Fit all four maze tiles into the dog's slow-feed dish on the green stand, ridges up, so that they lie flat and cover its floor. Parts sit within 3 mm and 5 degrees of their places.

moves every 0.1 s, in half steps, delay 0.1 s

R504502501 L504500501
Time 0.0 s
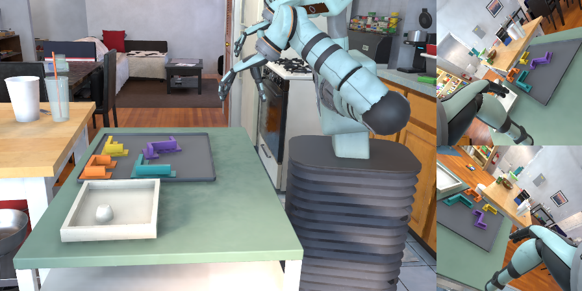C520 R529539577500600500401500517081t513490603i518589604m503590605e556496648 L517555487500600500598500483081t513510603i518411604m503410605e586552442

B499501497
B496505489
B493510478
R505500498 B489514466
L503502497 B486519456
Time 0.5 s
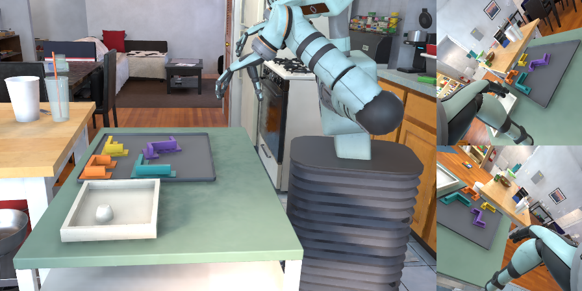C520 R532540578500600500403500524081t513490603i518589604m503590605e563496647 L513555490500600500597500476081t513510603i518411604m503410605e580552440

B484523448
B482526440
B479529433
B478532428
B477534425
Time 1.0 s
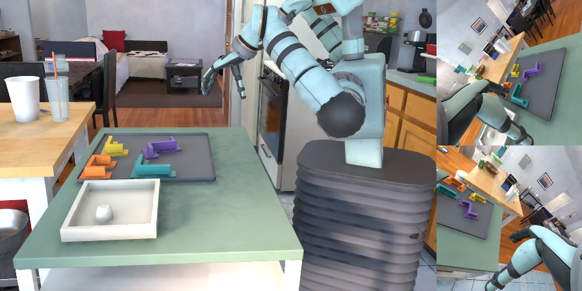C520 R542539581500600500411500546081t513490603i518589604m503590605e589496640 L503555499500600500589500454081t513510603i518411604m503410605e555552435

B477534423
B477534423
B478533425
B479531429
B480529434
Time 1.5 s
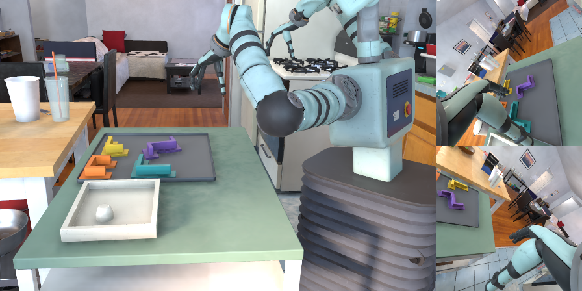C520 R554539580500600500428500570081t513490603i518589604m503590605e617496624 L493555513500600500572500430081t513510603i518411604m503410605e525552437

B481526440
B484522448
B487518458
B489514468
B493509479
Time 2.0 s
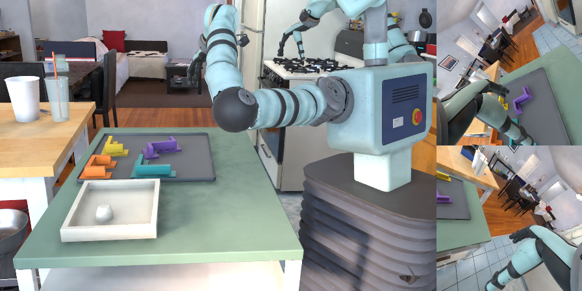C520 R562540578500600500442500582081t513490603i518589604m503590605e632496610 L490555523500600500558500418081t513510603i518411604m503410605e507551443

B497505490
hold
hold
hold
hold
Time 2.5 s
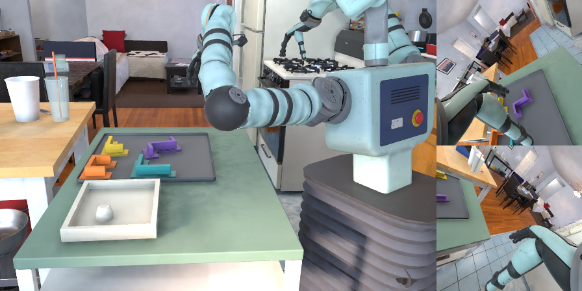C520 R563540578500600500444500583081t513490603i518589604m503590605e633496608 L490555525500600500556500417081t513510603i518411604m503410605e505552443

L491508495500496500500t500499500i500501500m500501500
L475518493500490500500t500494501i500506501m500507500
L452532491500480500500t500489501i500511501m500512500
L430542487500472500500t500485501i500514501m500512500
L413548482499464502500t500487500i500512500m500512500
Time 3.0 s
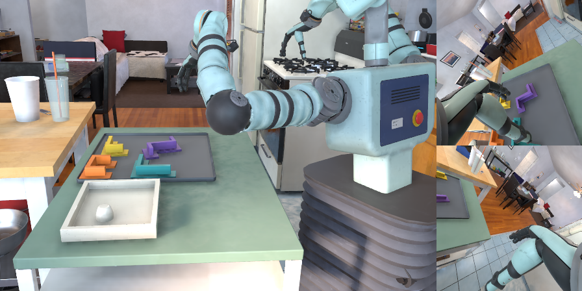C520 R563540578500600500444500583081t513490603i518589604m503590605e633496608 L479561522501600500567499426066t513500605i518422606m503421605e506554442

L399552479501460503500t500489500i500511500m500512500
L394552480501458503500t500489500i500510500m500512500
L394552480499458502500t500494500i500505500m500505500
L395552478499458502500t500495500i500504500m500505500
L395550478500458504500i500503500m500501500
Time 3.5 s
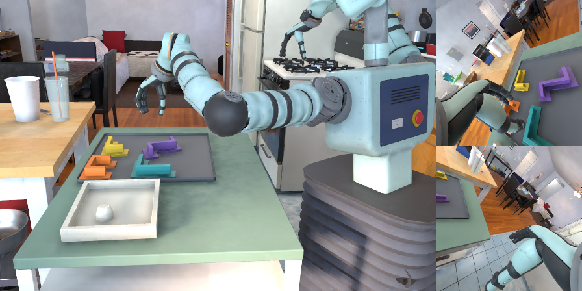C520 R563540578500600500444500583081t513490603i518589604m503590605e633496608 L450576517502600500590498457040t513487605i518434606m503434605e504554445

L394550480500458504500t501489498i500508499m500505499
L394552480500458504500t500498500i500502500m500501500
L396554480500458504500t500501500i500499500
L403552481501460503500
L421546483500468504500
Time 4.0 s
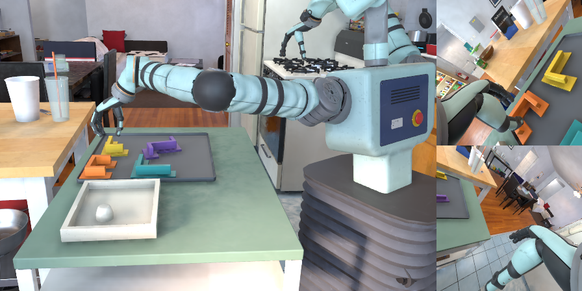C520 R563540578500600500444500583081t513490603i518589604m503590605e633496608 L418592511502600500600498498035t513484604i518437605m504436605e498539459

L441538486500476506500
L467528492500486504500
L486520497501494503500
L496510499
hold
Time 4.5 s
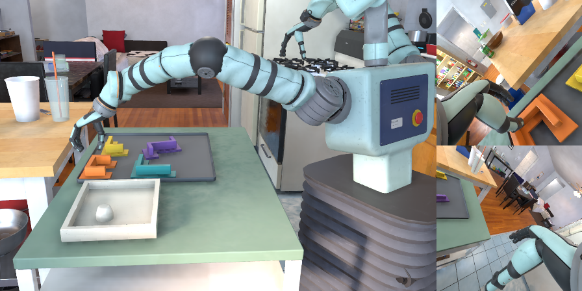C520 R563540578500600500444500583081t513490603i518589604m503590605e633496608 L411598509501600500600499507035t513484604i518437605m504436605e496530475

hold
hold
hold
hold
hold
hold
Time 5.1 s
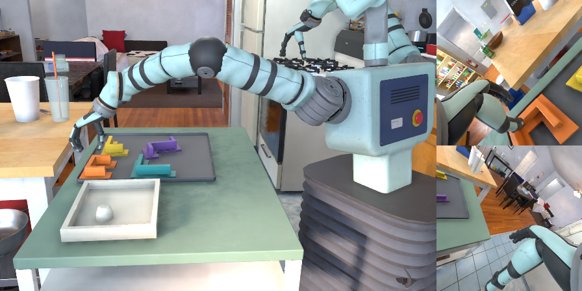C520 R563540578500600500444500583081t513490603i518589604m503590605e633496608 L411598509500600500600500507035t513484604i518437605m504436605e496530475

hold
L505500498
hold
hold
L504498500
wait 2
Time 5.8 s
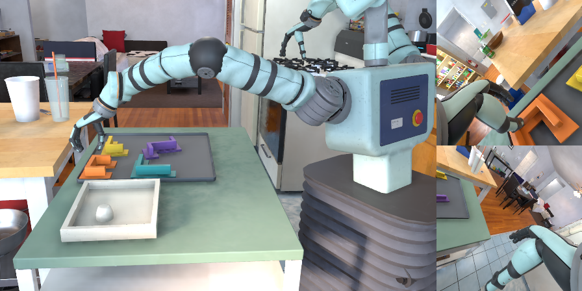C520 R563540578500600500444500583081t513490603i518589604m503590605e633496608 L412598509500600500600500507035t513484604i518437605m504436605e496530474

L505512498t500498500i500502500m500501500
L503524497499498502500t500494499i500505499m500502499
L503534497t500496500i500504500m500504500
L504540500t500497500i500502500m500502500
L504536500t500500501
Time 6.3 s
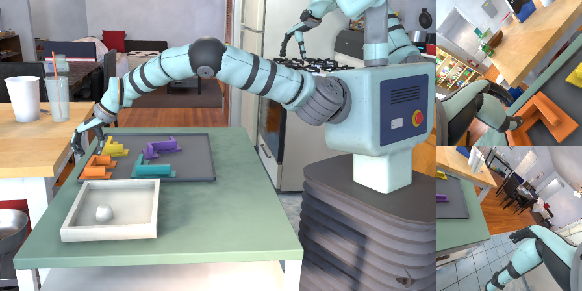C520 R563540578500600500444500583081t513490603i518589604m503590605e633496608 L412604509500600500600500508028t513480604i518441605m504439605e495531478

L503526499t500501500
L503514499t500496499i500504499m500502499
Lt500498500i500502500m500502500
Lt500498500i500501500m500501500
Lt500495499i500502500m500501500
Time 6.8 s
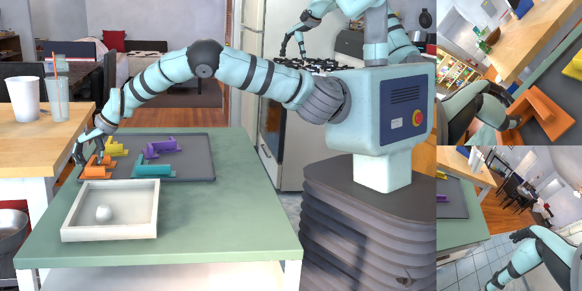C520 R563539578500600500444500583081t513490603i518589604m503590605e633496608 L412609509500600500600500508024t513478604i518443605m504441605e494531480

Lt500497500i500504500m500504500
Lt500497500
Li500504501m500504501
Lt499498500i500504500m500504500
Lt499497500i500505500m500505500
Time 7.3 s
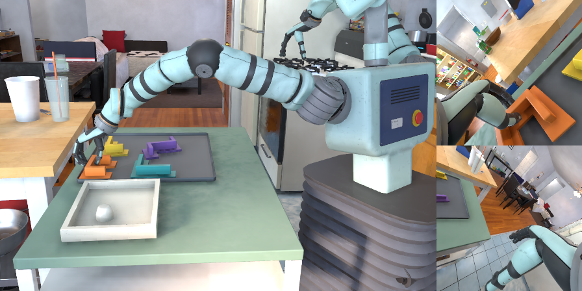C520 R563540578500600500444500583081t513490603i518589604m503590605e633496608 L412609509500600500600500508015t513475604i518448606m504446605e494531480

Li500506500m500505500
Lt500497501i500506500m500505500
Lt500502500i500500499m500505500
Li500499499m500506500
Lt501494498i500506498m500501499
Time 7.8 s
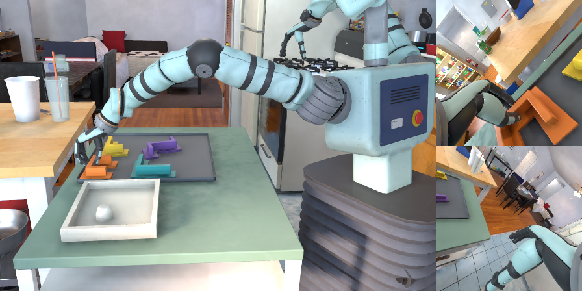C520 R563540578500600500444500583081t513490603i518589604m503590605e633496608 L412609509500600500600500508011t512475605i518451605m504452606e494531480

Lt501488497i499509498m500501498
Lt502484496i499511497m500502498
L504496500i499509497
L503488499
L503472499t501487496i500510496
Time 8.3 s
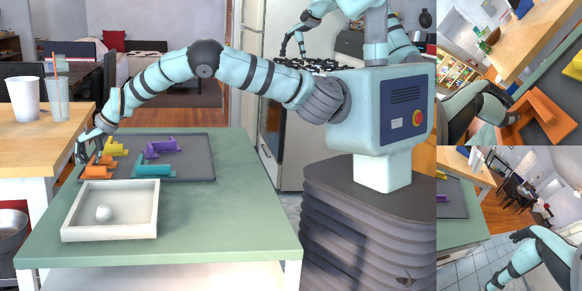C520 R563540578500600500444500583081t513490603i518589604m503590605e633496608 L412608509500600500600500508009t513473604i517452606m503451605e494531479

L504456500
L504450500
L504456500
L504476500
hold
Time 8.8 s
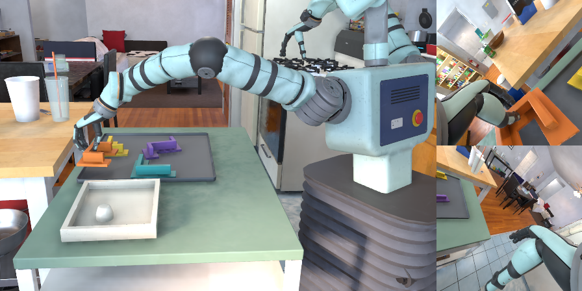C520 R563539578500600500444500583081t513490603i518589604m503590605e633496608 L412597509500600500600500508008t512473604i519453605m503451605e496530473

hold
hold
hold
L509490486500492500500e503506482
L513480471500482500500e504516461
L522480446500468500500e508542434
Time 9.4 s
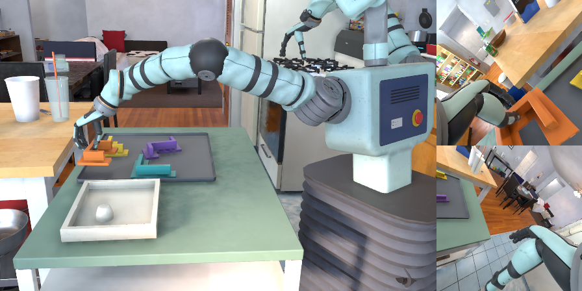C520 R563539578500600500444500583081t513490603i518589604m503590605e633495608 L413595504500600500598500517008t512473604i519453605m503451605e496532469

L533486425501454498500e509570420
L539494408500442500500e512578428
L541500396500434500500e519556443
L544500388498430499500
L546498389498430499500t503487496
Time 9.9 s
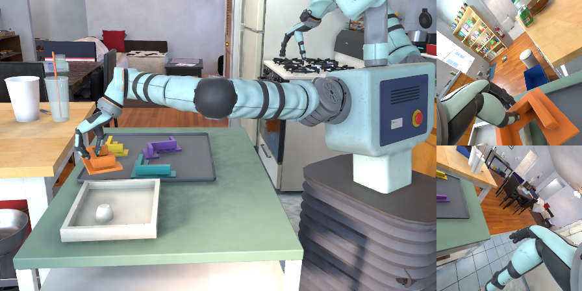C520 R563539578500600500444500583081t513490603i518589604m503590605e633496608 L422593480499600501577500564008t512473604i519453605m503451605e501549449

L546500389498430499500
L544502388499428497500
L541502390499428497500
L541500391498432499500
L539500401498438499500
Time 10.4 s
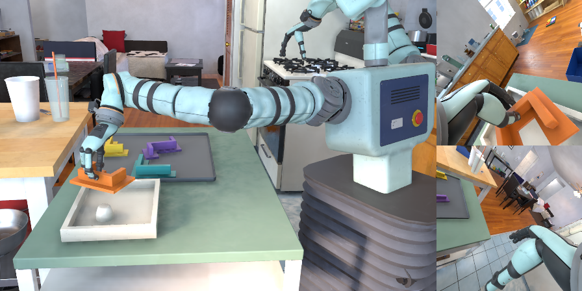C520 R563540578500600500444500583081t513490603i518589604m503590605e633496608 L433593449499600501521499598009t512473605i519453605m503451605e508551441

L536500415499446497500
L530498432499456497500
L522502448498466499500
L514514469500480500500
L510524485500490500500
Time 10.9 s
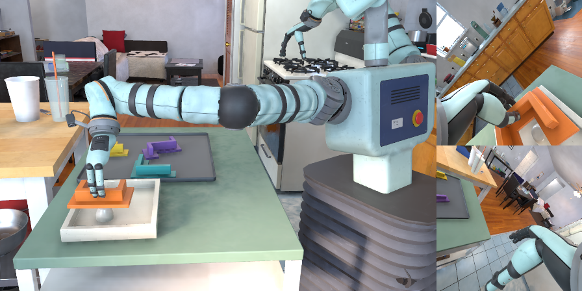C520 R563540578500600500444500583081t513490603i518589604m503590605e633496608 L440595433499600501484499599009t512473605i519453605m503451605e510549439

L507526494
L503524499
L503514499
hold
hold
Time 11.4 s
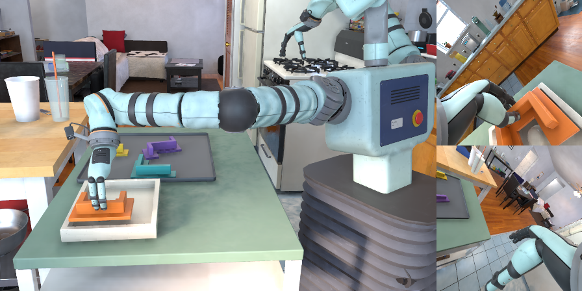C520 R563540578500600500444500583081t513490603i518589604m503590605e633496608 L440600432499600500482499598009t512473605i519453605m503451605e510551439

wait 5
Lt503487496i498511496
L504504501
L504508501
L502510501502502501500
L503510499
